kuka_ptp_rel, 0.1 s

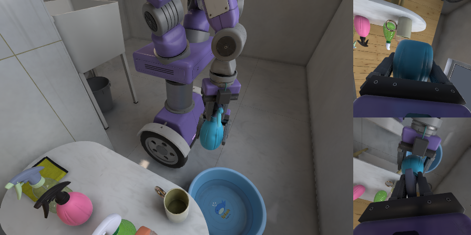R joints 23 20 -8 130 -39 25 61, 310 -345 676, -1 -1 -100, 84 55 -1, 31. L joints -54 97 -14 91 -30 -68 6, 312 -356 578, 14 -95 -26, 99 15 1, 83. Torso joints 28. Camera 393 -740 1025, -36 64 -68, 88 47 -2

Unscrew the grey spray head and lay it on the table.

R: PTP_REL {A1 2.06, A2 -0.15, A3 2.47, A4 0.04, A5 -1.59, A6 0.59, A7 -10.73}
R: GRIP(21.1)
L: GRIP(77.2)
